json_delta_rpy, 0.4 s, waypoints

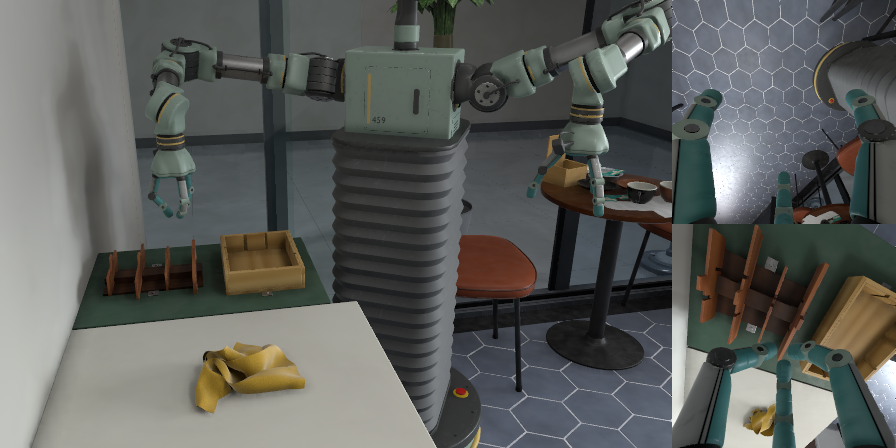R 468 -413 171, 0 0 -100, -42 91 0, 13, tips 0 -18 144, 11 6 144, -11 6 144. L 346 428 262, 0 0 -100, 0 -100 0, 142, tips 0 82 147, 71 -41 147, -71 -41 147. Base. Camera 1609 361 641, -89 -30 -35, -33 95 0

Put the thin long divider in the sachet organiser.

{"right": {"position": {"x": 33.6, "y": -90.5, "z": -63.8}, "rotation": {"roll": -0.1, "pitch": -0.2, "yaw": 6.2}, "grip": 0.19, "thumb": {"thumb_x": 0.0, "thumb_y": -4.1, "thumb_z": 1.8}, "index": {"index_x": 8.0, "index_y": 4.3, "index_z": 2.9}, "middle": {"middle_x": -8.0, "middle_y": 4.3, "middle_z": 2.9}}, "left": {"position": {"x": 0.0, "y": -0.2, "z": 0.3}}}
